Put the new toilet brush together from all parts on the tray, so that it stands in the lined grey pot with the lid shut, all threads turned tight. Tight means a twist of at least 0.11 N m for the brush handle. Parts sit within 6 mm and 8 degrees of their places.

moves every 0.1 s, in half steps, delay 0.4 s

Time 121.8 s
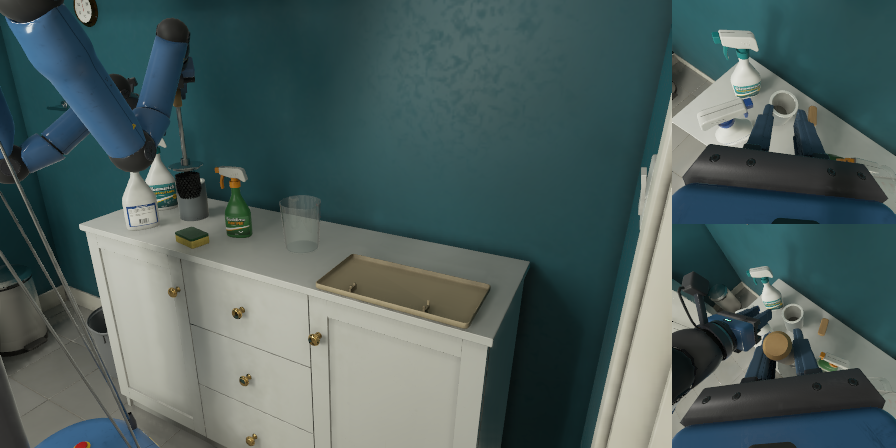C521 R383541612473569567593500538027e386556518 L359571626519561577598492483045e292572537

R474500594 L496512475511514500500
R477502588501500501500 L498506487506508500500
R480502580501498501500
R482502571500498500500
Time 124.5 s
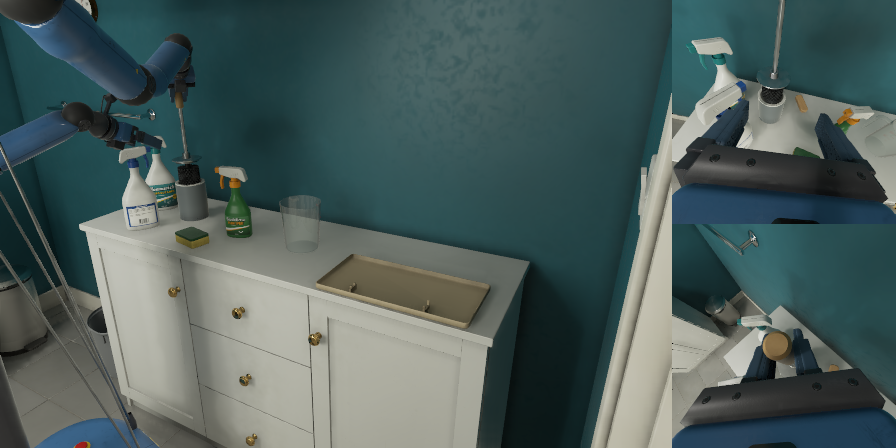C521 R368552662470569566591500541027e380528546 L357576612539547579590500456094e270568522

R500532500
R501524499
R501520499
R500520497
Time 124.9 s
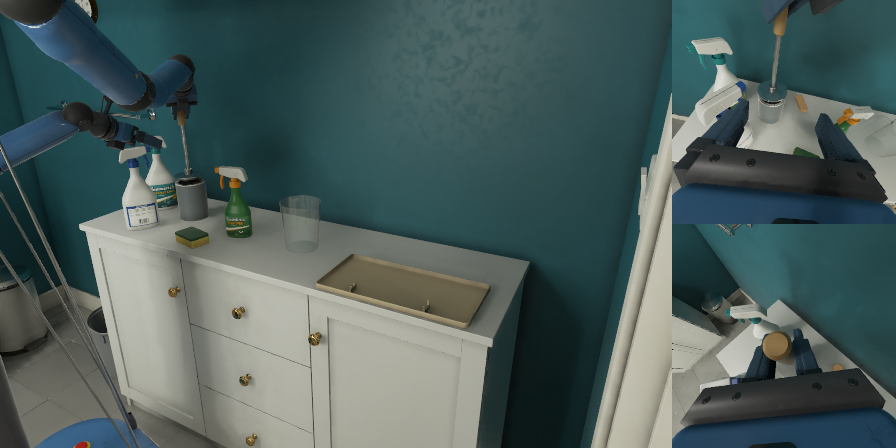C521 R368565662470569566591500541027e380531544 L357576612539547579590500456094e270568522

R500518500
R500512500
R499506499
hold
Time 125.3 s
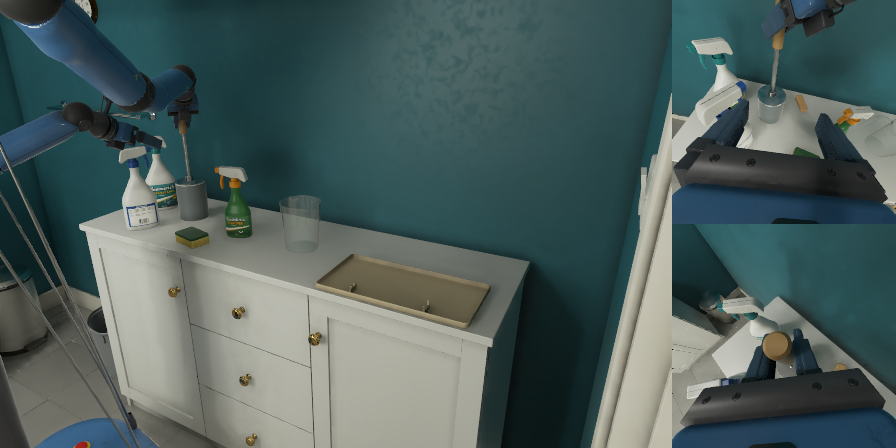C521 R368572662470569566591500541027e380531544 L357576612539547579590500456094e270568522

hold
hold
hold
hold
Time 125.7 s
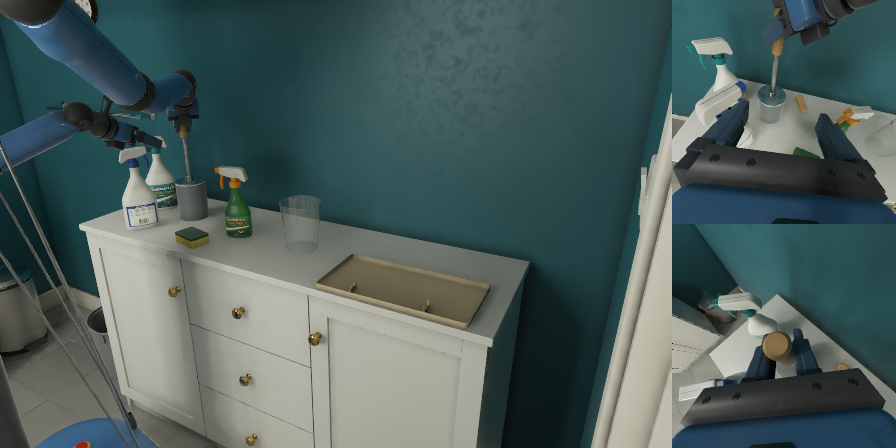C521 R368575662470569566591500541027e380531544 L357576612539547579590500456094e270568522

hold
R500500500
hold
R500502500
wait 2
R500502500500500500523
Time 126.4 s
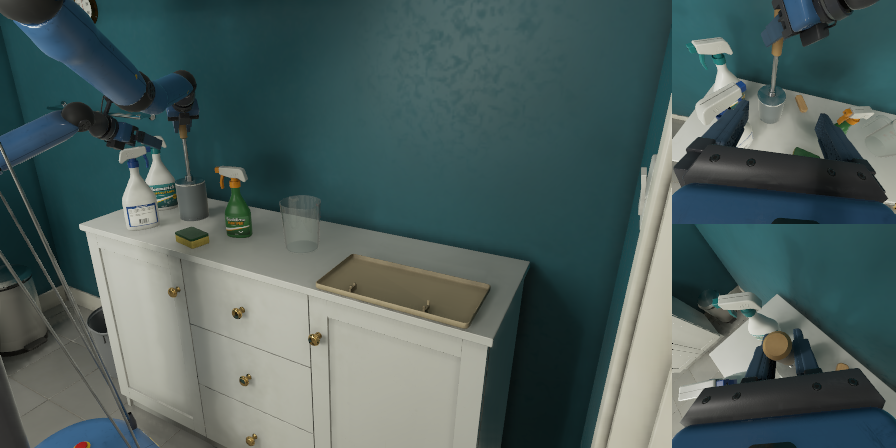C521 R368575662470569566591500541027e380531544 L357576612539547579590500456094e270568522

hold
hold
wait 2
L500498500
R501496496
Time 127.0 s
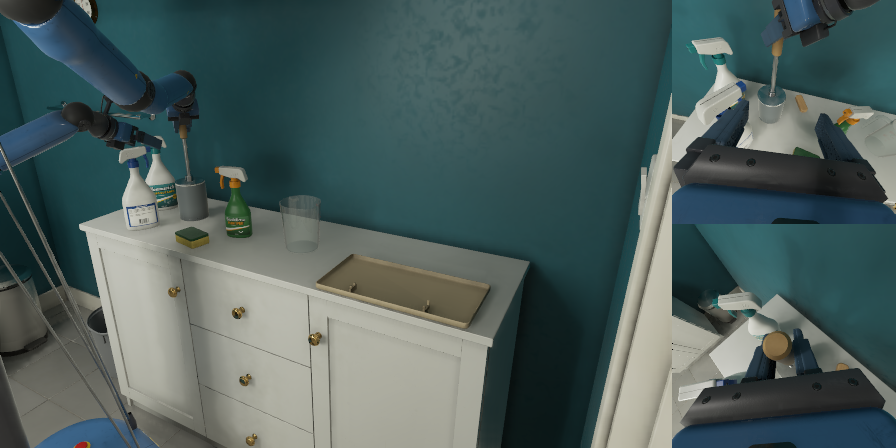C521 R368575662470569566591500541028e380530544 L357576612539547579590500456094e270568522

R507494487
R512492473
R517488458
R522484447500500500540
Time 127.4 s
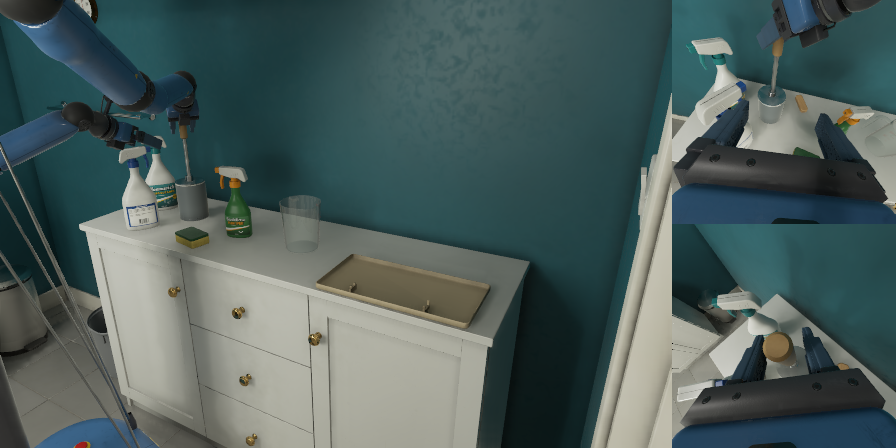C521 R368575662470569566591500541050e380530544 L357576612539547579590500456094e270568522

R528480438500500500540
R528480438500500500540
R524482446500500500540
R519484457500500500540
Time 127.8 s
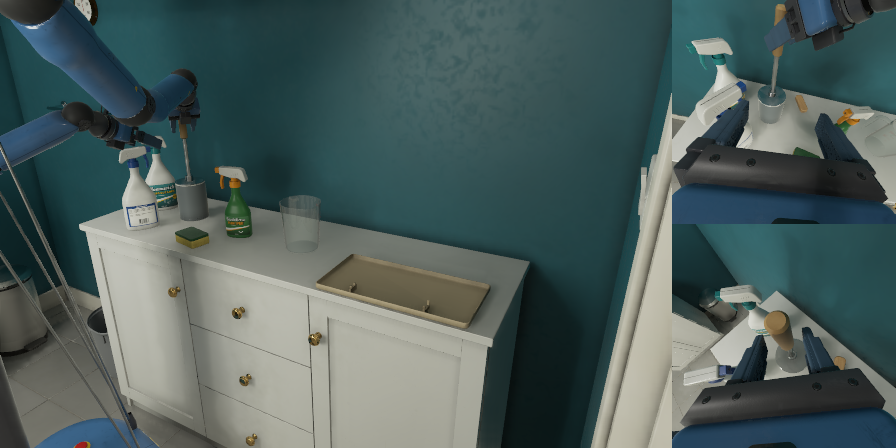C521 R372573654471569566591500541050e381541536 L357576612539547579590500456094e270568522

R512490470500498500533
R507496484
R503498494499500501500
hold
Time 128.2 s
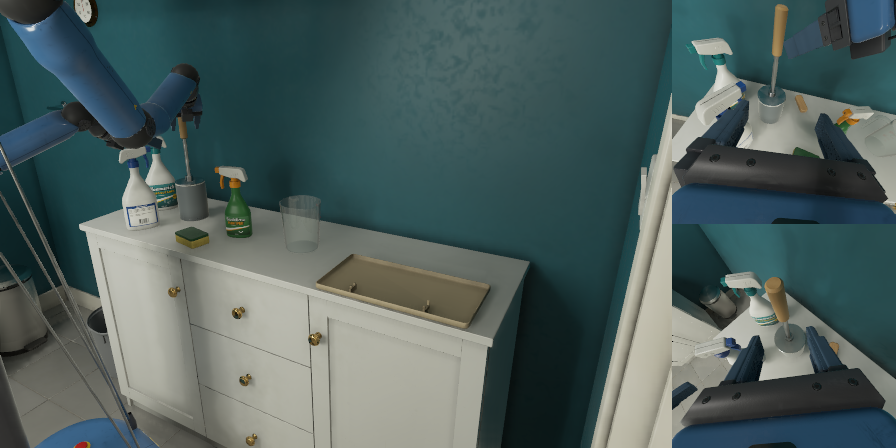C521 R377569642471569566592500540068e383549528 L357576612539547579590500456094e270568522

hold
hold
hold
hold
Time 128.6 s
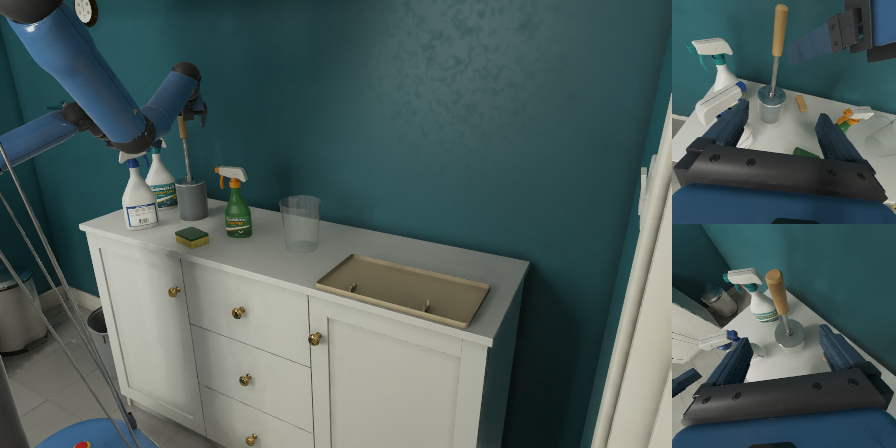C521 R378568639470569566591500541094e384551525 L357576612539547579590500456094e270568522

hold
hold
hold
hold
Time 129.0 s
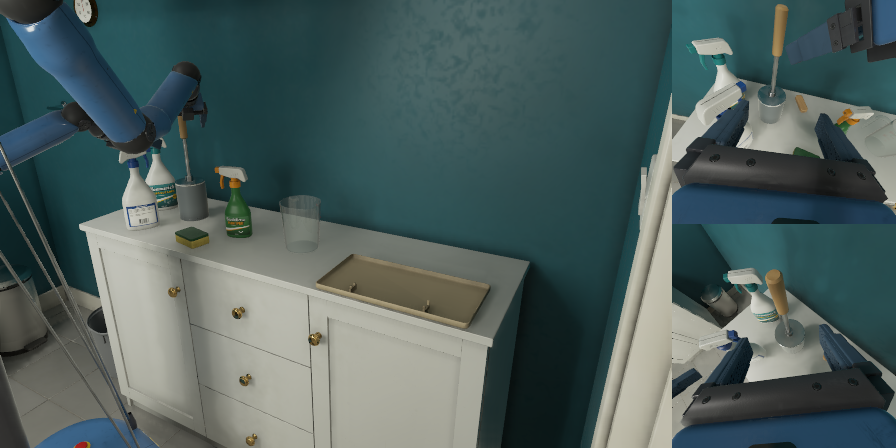C521 R378568639470569566591500541094e384551525 L357576612539547579590500456094e270568522

hold
hold
hold
hold
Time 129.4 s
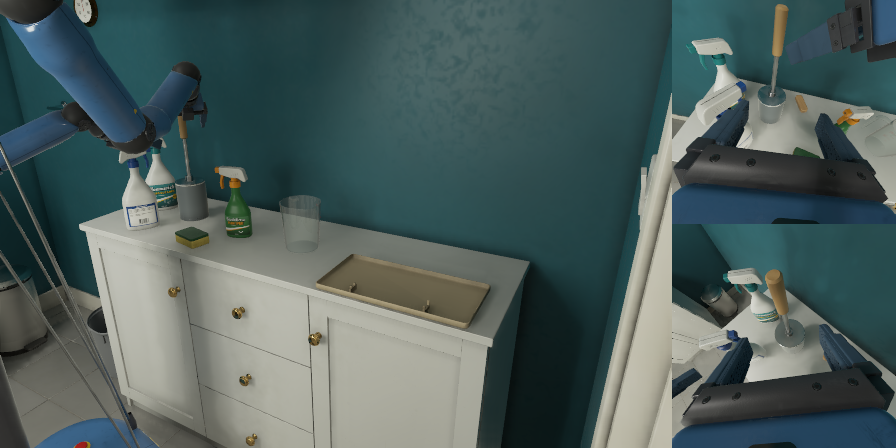C521 R378568639470569566591500541094e384551525 L357576612539547579590500456094e270568522

done
